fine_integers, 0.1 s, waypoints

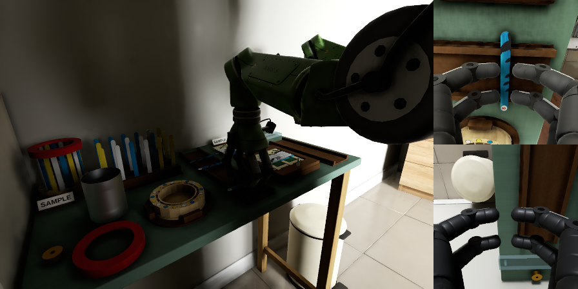R 465 -248 70, 0 0 -100, -2 100 0, 12, tips 18 -14 131, 18 14 130, -18 14 131, -18 -14 130. L 349 135 18, 0 0 -100, -100 -4 0, 13, tips 18 14 130, 18 -14 130, -18 -14 130, -18 14 131. Base. Camera -18 440 280, 81 -50 -33, -54 -84 -4
46517,-24760,7041,351,-31376,-57,1208,1842,-1415,13074,1842,1392,13049,-1842,1399,13055,-1842,-1425,13023,34861,13520,1773,22595,-21782,16,1255,1842,1435,13033,1842,-1420,13028,-1842,-1421,13046,-1842,1399,13054,0,0,0

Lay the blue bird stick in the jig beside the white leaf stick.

46542,-24780,7044,153,-31404,-68,1194,1842,-1259,13002,1842,1340,13040,-1842,1363,13043,-1842,-1261,13042,34945,13607,1124,22672,-21825,8,1200,1842,1424,13029,1842,-1335,13022,-1842,-1361,13069,-1842,1428,13037,-7,1,1
